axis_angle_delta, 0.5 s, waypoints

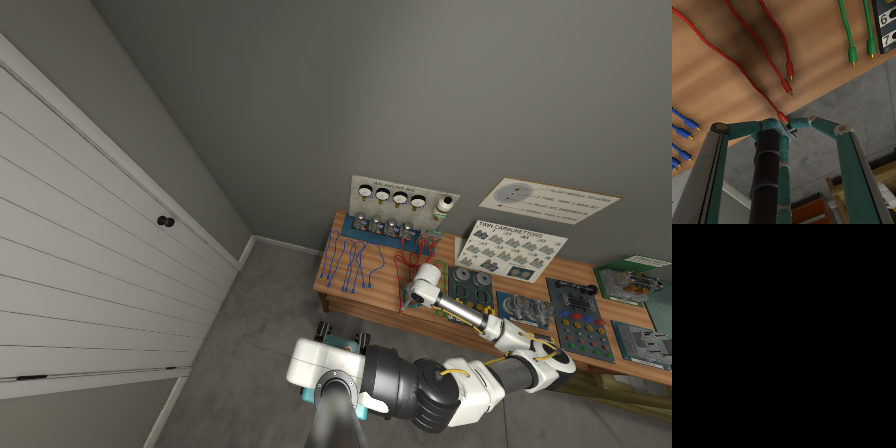R 322 -253 85, -16 0 -99, -86 -50 14, 23, tips 0 -18 200, 16 9 200, -15 9 200. Base. Camera 39 7 1184, 49 13 -86, 25 -97 -1

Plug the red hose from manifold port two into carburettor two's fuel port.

position: -0.4 0.0 -0.3; rotation: 0.07 0.24 0.97 3.1; gripper: 2.3; thumb: 0.0 0.0 0.0; index: 0.1 0.0 0.0; middle: 0.0 0.0 0.0
